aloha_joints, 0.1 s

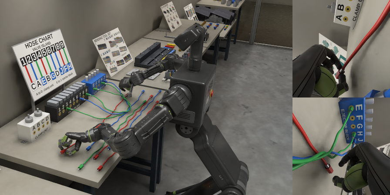R joints 75 49 -93 114 21 -98 52, 505 -305 892, 5 -67 -74, 100 2 5, 13, tips 15 27 124, 15 67 125, 6 43 75, -10 40 66, -21 39 60. L joints 49 68 -79 114 -13 -77 66, 507 428 871, 34 67 -66, -90 3 -43, 4, tips 17 -33 106, 19 -59 108, 6 -45 63, -10 -43 56, -22 -41 51. Torso joints 392. Base. Camera -299 1544 1804, 31 -85 -43, -93 -36 5
[0.860, 1.188, -1.377, 1.992, -0.225, -1.345, 1.151, 0.04, 0.017, -0.033, 0.106, 0.019, -0.059, 0.108, 0.006, -0.045, 0.063, -0.010, -0.043, 0.056, -0.022, -0.041, 0.051, 1.308, 0.854, -1.616, 1.989, 0.375, -1.706, 0.911, 0.14, 0.015, 0.027, 0.124, 0.015, 0.067, 0.125, 0.006, 0.043, 0.075, -0.010, 0.040, 0.066, -0.021, 0.039, 0.060, 0.392, 0.000, 0.000, 0.000]

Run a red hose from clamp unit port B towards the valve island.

[0.861, 1.188, -1.377, 1.992, -0.225, -1.345, 1.151, 0.00, 0.017, -0.037, 0.105, 0.019, -0.056, 0.106, 0.006, -0.045, 0.063, -0.011, -0.042, 0.057, -0.021, -0.041, 0.052, 1.292, 0.841, -1.619, 1.934, 0.413, -1.654, 0.858, 0.10, 0.015, 0.028, 0.124, 0.015, 0.068, 0.125, 0.006, 0.043, 0.074, -0.010, 0.039, 0.066, -0.021, 0.039, 0.060, 0.392, 0.000, 0.000, 0.000]
